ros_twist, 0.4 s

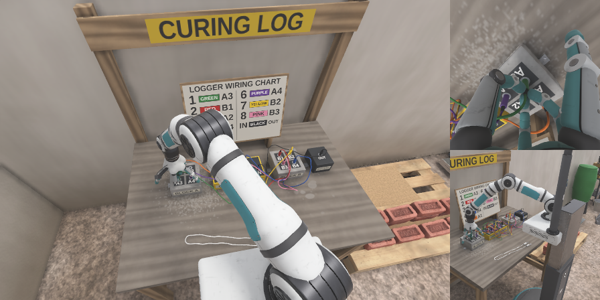R 620 294 102, 0 0 -100, 99 -14 0, 8, tips 0 -12 133, 97 -31 141, 8 10 133, -7 9 133, -96 -31 141. Base. Camera 16 174 976, 64 -12 -76, -18 -98 0

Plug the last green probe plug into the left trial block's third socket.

twist: {linear: {x: 0.003, y: 0.001, z: 0.058}, angular: {x: 0.00, y: 0.00, z: 0.00}}
gripper: {position: 0.023}
thumb: {thumb_x: 0.000, thumb_y: -0.043, thumb_z: 0.016}
index: {index_x: 0.030, index_y: -0.012, index_z: -0.024}
middle: {middle_x: 0.023, middle_y: 0.032, middle_z: 0.014}
ring: {ring_x: -0.022, ring_y: 0.035, ring_z: 0.014}
little: {little_x: -0.033, little_y: -0.010, little_z: -0.025}
cmd_vel: {linear: {x: 0.000, y: 0.000}, angular: {z: 0.000}}
